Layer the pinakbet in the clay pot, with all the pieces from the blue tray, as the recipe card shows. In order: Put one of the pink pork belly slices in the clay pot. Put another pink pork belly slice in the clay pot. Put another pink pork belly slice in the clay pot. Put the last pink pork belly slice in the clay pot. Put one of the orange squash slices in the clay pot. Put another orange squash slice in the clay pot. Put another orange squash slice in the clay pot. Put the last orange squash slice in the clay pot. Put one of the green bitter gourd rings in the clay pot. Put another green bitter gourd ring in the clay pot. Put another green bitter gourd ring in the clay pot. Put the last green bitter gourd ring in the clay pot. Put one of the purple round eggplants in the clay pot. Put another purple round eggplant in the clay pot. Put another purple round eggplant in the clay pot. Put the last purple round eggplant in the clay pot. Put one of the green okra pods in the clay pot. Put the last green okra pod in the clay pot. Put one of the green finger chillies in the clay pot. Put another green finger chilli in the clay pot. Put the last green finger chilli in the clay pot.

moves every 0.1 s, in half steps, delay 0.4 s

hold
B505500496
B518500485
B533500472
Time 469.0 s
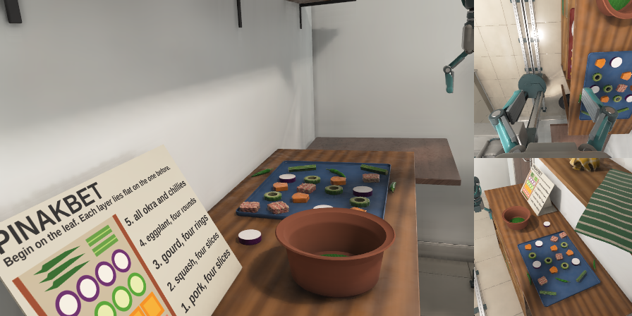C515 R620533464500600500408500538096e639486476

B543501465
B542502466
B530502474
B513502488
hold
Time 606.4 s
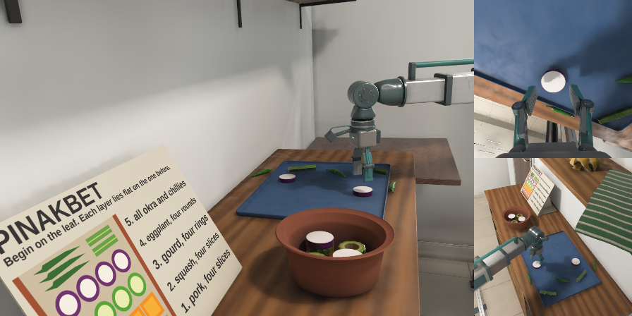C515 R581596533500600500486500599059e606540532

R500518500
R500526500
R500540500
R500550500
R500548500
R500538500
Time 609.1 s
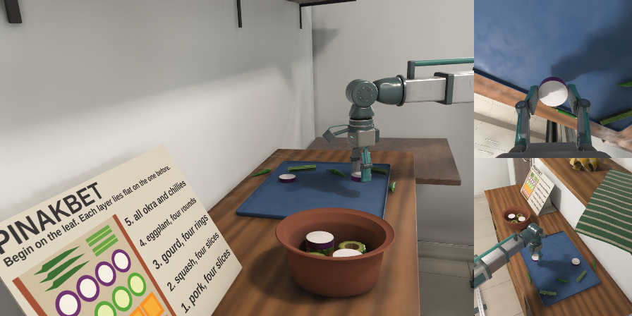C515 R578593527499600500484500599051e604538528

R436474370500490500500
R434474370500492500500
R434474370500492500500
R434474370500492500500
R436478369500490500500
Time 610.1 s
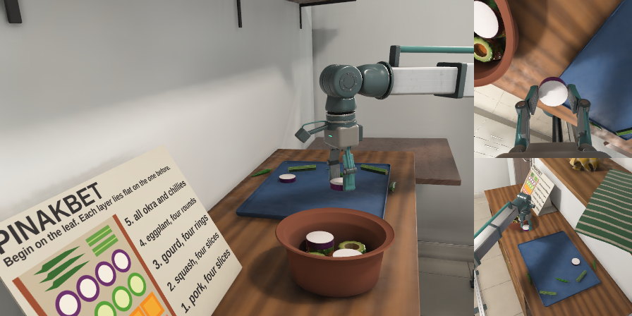C515 R551580475500600501472499596051e576526484

R435500368500492500500
R435500368500492500500
R441500379500492500500
R450500398500492500500
R464500430
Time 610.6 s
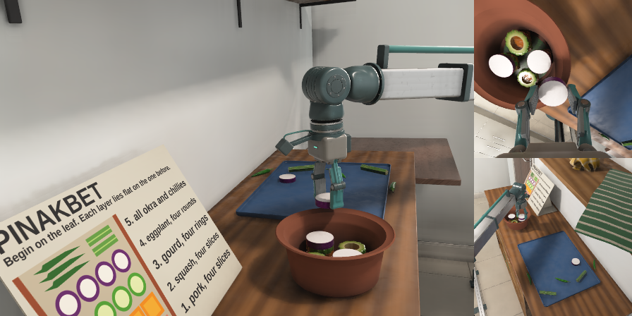C515 R538579448500600500466500594051e562525460

R480498461497496501500
hold
hold
hold
hold
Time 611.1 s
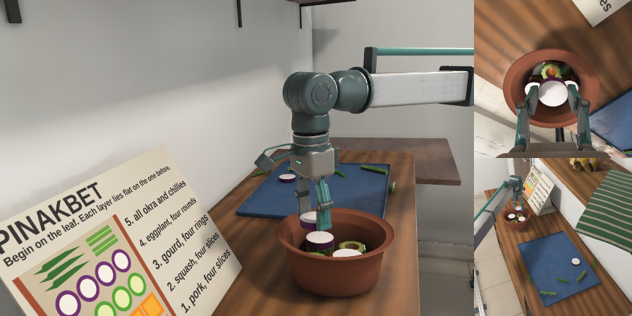C515 R527579427500600501462499592051e550524438

R500526500
R500550500
R500574500
R500580500
R499572502
R499556502
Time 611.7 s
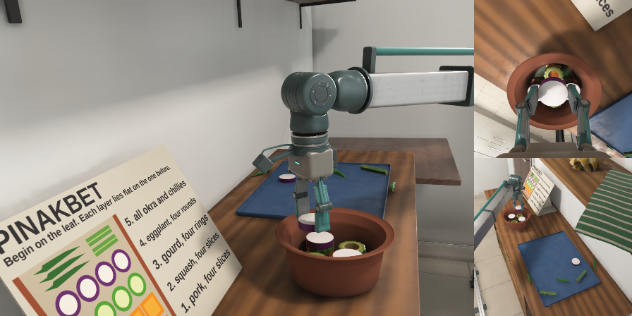C515 R527579426500600500461500592051e549525437

R500536500
hold
hold
hold
R500502500500500500508
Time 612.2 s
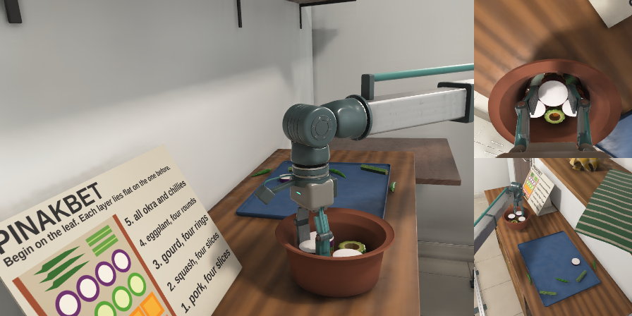C515 R526594426500600500461500592051e549538437

hold
hold
hold
R500486500
R500464500
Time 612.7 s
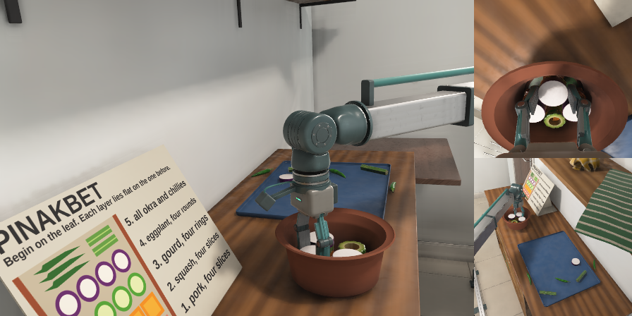C515 R526596426500600500461500592052e549539437

R501434513
R501412538
R503414571
R503436601
R504462623
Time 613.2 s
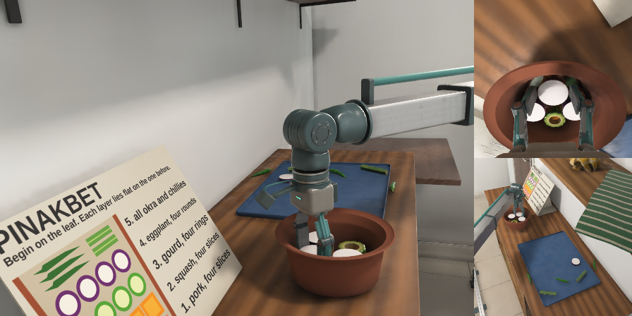C515 R526594426500600500461500592060e549538437

R504484634
R504494639
R505500641
R505502641
R505506641
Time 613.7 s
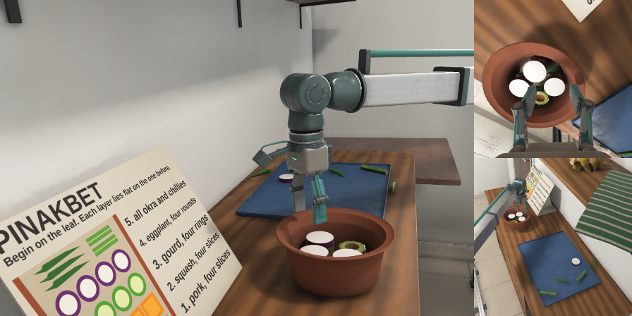C515 R527580440500600500461500592060e550525450

R505510641
R505514641
R505518641
R504520639
R504522639
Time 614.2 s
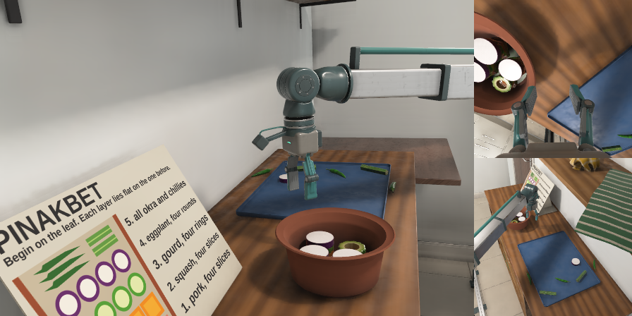C515 R528579469500600499461501592060e552525476

R504524639
R506524639
R506524639
R506524639
R503524640
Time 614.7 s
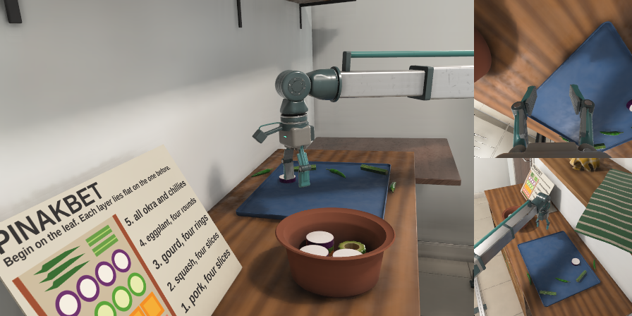C515 R529583497500600499461501592060e554528501

R503524640
R504522639
R506524639
R506524639
R506524639
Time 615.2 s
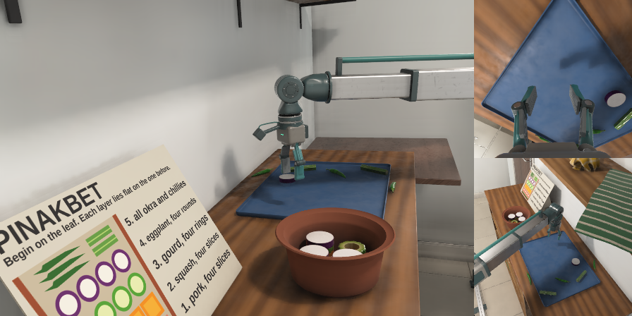C515 R530588526500600499461501592060e555532526

R504524639
R504522628
R503518606
R503512575
hold
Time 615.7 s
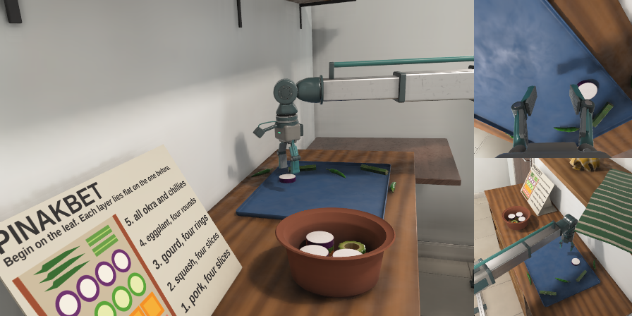C515 R531593554500600499461500592060e556537552

hold
hold
hold
hold
R499516502500500500511
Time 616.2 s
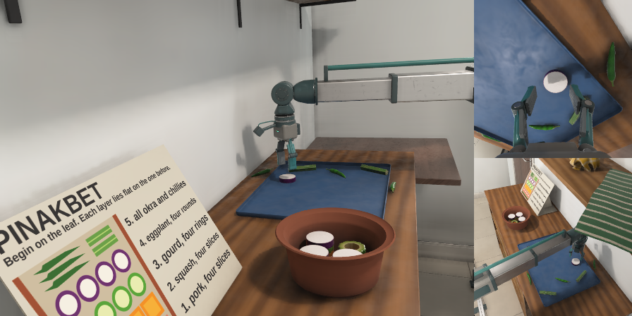C515 R532596574500600499461500592060e557540569

R499534502
R499550502
R500554500
R500546500
R500536500
R500524500
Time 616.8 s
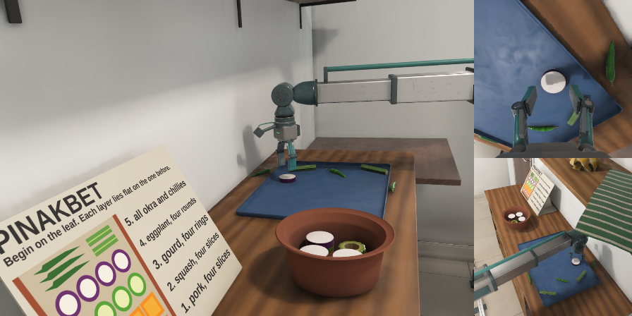C515 R532598575500600500461500592061e557541570

hold
hold
hold
R500500500500500500479
hold
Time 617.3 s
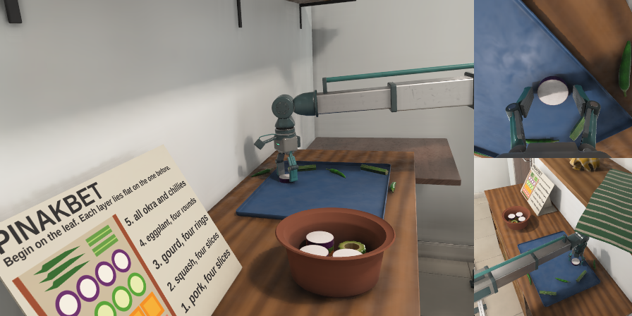C515 R532607575500600500461500592071e557549570

hold
hold
hold
hold
R500496500
R500476500
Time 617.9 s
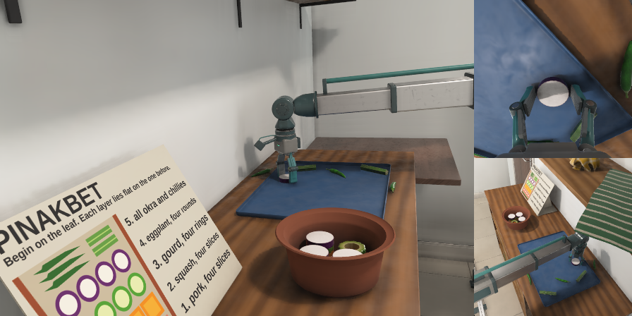C515 R532607575500600500461500592058e557550570

R500448496
R503420473
R506408444
R510420411
R512442385
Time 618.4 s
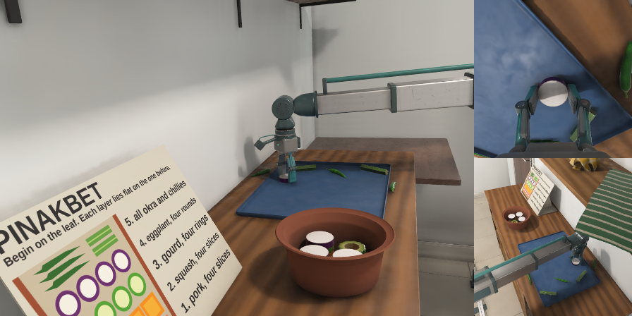C515 R532607575500600500461500592052e557549570

R515462367
R516474361
R516480359
R516482359
R515482357
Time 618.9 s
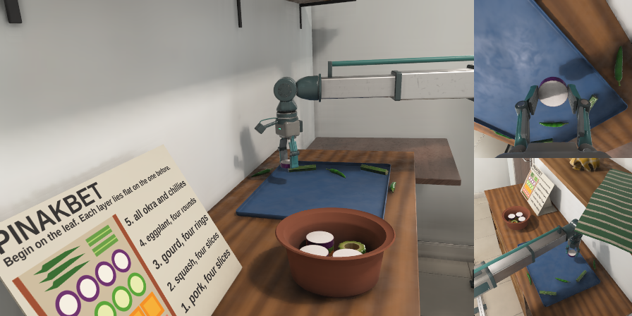C515 R533591563500600500461500592052e558535559

R515482357
R515482357
R517484357
R517484357500500500500
R517482357
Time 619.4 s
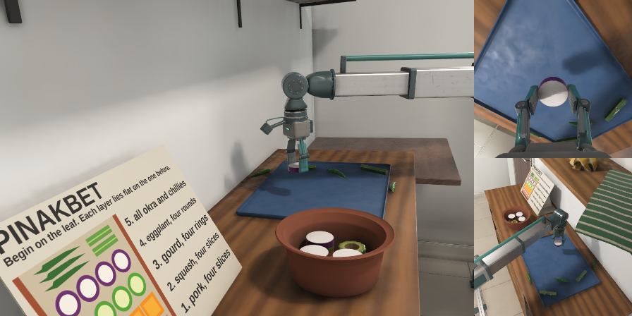C515 R536587534500600500461500592052e561531534

R515482358
R515482358
R515484358
R517486357
R517488357
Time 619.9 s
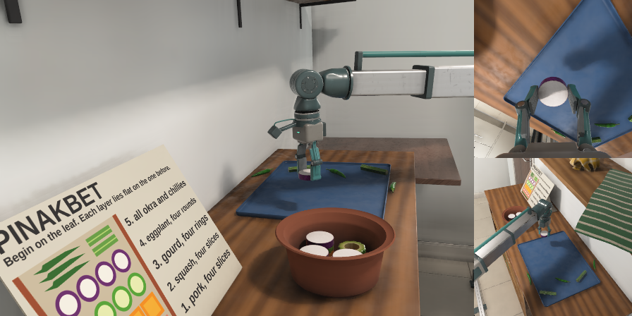C515 R539583505500600500461500592052e564528508

R517490357
R517494357
R517498357
R515500357
R516500361
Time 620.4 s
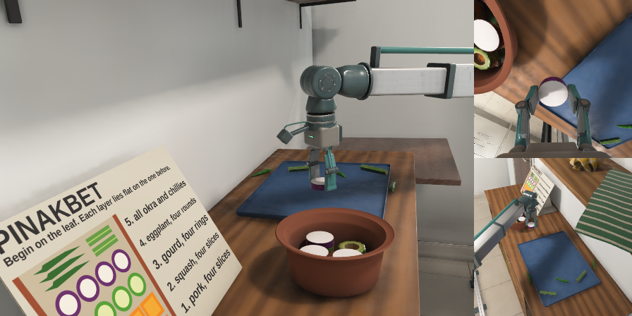C515 R542580476500600500461499592052e566525482

R512500379
R512500405
R507500442
R504500469
hold
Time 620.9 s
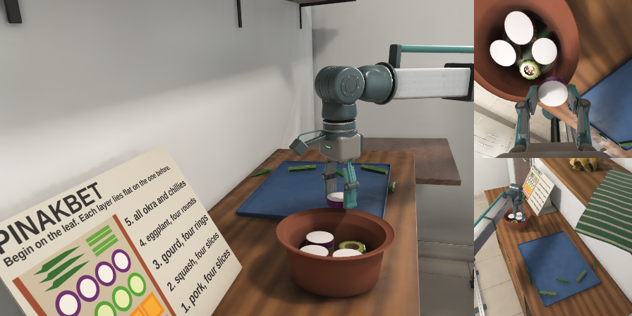C515 R545579447500600500461499592052e568525457

hold
hold
hold
R500524500
R499550502
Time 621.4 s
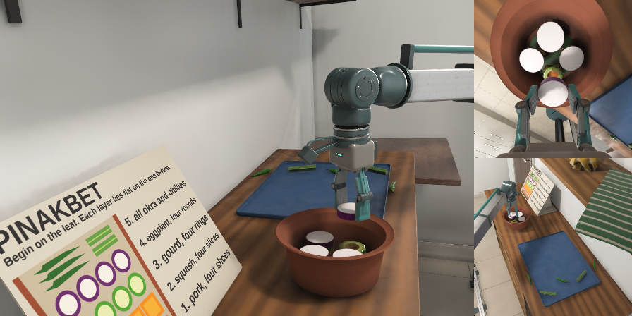C515 R547579435500600500461500592052e569525445

R500574500
R500580500
R500572500
R500556500
R500534500
R500516500
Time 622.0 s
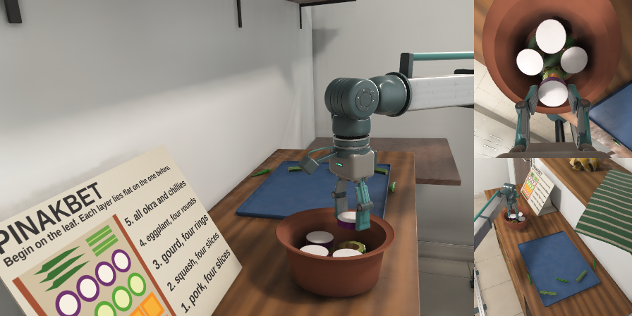C515 R547585435500600500461500592052e569530445

hold
hold
R500502500500500500507
hold
hold
